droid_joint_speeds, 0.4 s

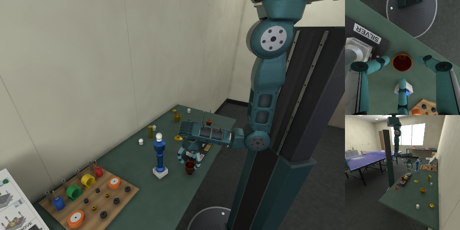R joints 26 -13 108 -39 -104 -80, 230 -149 88, 0 0 -100, 68 73 0, 68, tips 0 -42 153, 37 21 152, -36 21 153. Torso joints 839. Base. Camera 463 454 697, -19 -86 -47, -98 21 1

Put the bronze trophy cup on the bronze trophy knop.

[0.00, 0.00, -0.06, 0.01, 0.04, 0.03, 0.54, 0.000, 0.000, 0.000, 0.000, 0.000, 0.000, 0.000, 0.000, 0.000, 0.000, 0.000, 0.000, 0.000]
